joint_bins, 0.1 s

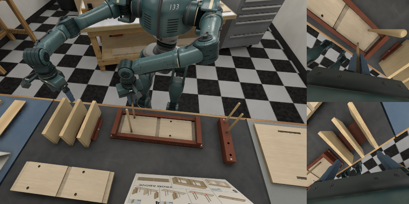R joints 76 42 -65 68 74 -101 34, 567 -331 245, -1 -2 -100, -20 -98 2, 110. L joints 95 5 -108 79 -82 74 -70, 465 -33 189, 0 0 -100, 61 -79 0, 9. Torso joints 481. Base. Camera 876 208 803, -57 -18 -80, -31 95 1

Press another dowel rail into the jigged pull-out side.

128 128 128 128 128 128 128 255 127 128 127 129 127 127 128 0 128 128 128 128
